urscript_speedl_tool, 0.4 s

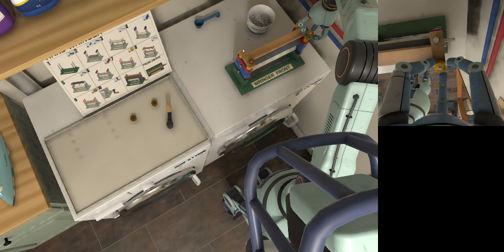R 459 926 649, -1 100 0, 99 1 -16, 28, tips 0 -22 145, 19 10 145, -16 15 144. Base. Camera 1125, 0 96 29, 100 0 0

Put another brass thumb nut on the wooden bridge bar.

speedl(in_tool([-0.003, -0.006, -0.009, 0.00, 0.00, -0.02]), a=5)
rq_move(189)
set_thumb([0.000, -0.009, 0.004])
set_index([0.008, 0.006, 0.003])
set_middle([-0.015, -0.003, 0.005])
set_base([0.000, 0.000, 0.000])
